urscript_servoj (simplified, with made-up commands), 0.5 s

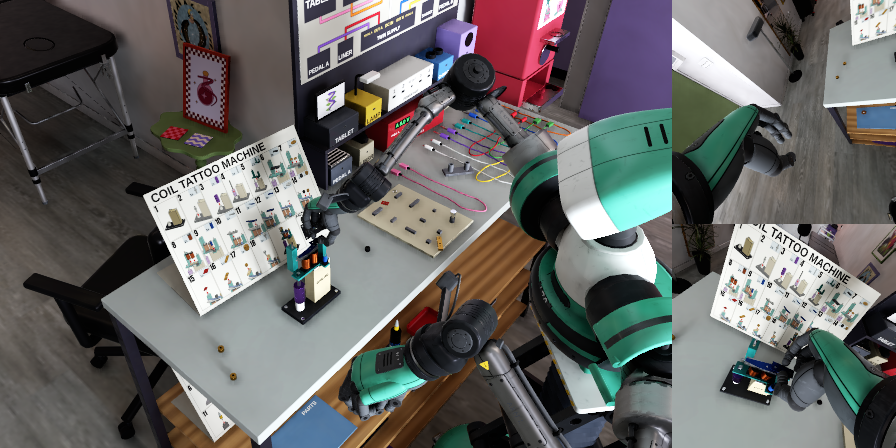R joints -36 135 43 112 78 -73 117, 534 -239 1070, 16 13 -98, 62 -79 -1, 3, tips 17 33 107, 18 57 109, 6 44 66, -10 42 58, -21 41 53. L joints 84 62 -40 113 78 -98 32, 470 254 1197, 0 0 -100, -98 18 0, 21, tips 15 -29 124, 24 -65 125, 6 -65 126, -10 -40 66, -21 -40 59. Torso joints 274. Base. Camera 562 742 1950, -5 -76 -65, -100 7 0
right: servoj([-0.6243, 2.3591, 0.7525, 1.9560, 1.3668, -1.2717, 2.0433])
right: rq_move(248)
right: set_thumb([0.017, 0.033, 0.107])
right: set_index([0.018, 0.057, 0.109])
right: set_middle([0.006, 0.044, 0.066])
right: set_ring([-0.010, 0.042, 0.058])
right: set_little([-0.021, 0.041, 0.053])
left: servoj([1.4617, 1.0863, -0.7062, 1.9681, 1.3567, -1.7149, 0.5616])
left: rq_move(198)
left: set_thumb([0.015, -0.029, 0.124])
left: set_index([0.024, -0.065, 0.125])
left: set_middle([0.006, -0.065, 0.126])
left: set_ring([-0.010, -0.040, 0.066])
left: set_little([-0.021, -0.040, 0.059])
set_torso([0.274])
set_base([0.000, 0.000, 0.0000])

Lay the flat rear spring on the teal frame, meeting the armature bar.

right: servoj([-0.6296, 2.3680, 0.7521, 1.9483, 1.3726, -1.2759, 2.0366])
right: rq_move(255)
right: set_thumb([0.018, 0.037, 0.105])
right: set_index([0.019, 0.052, 0.106])
right: set_ring([-0.010, 0.042, 0.059])
set_base([0.000, 0.000, -0.0001])
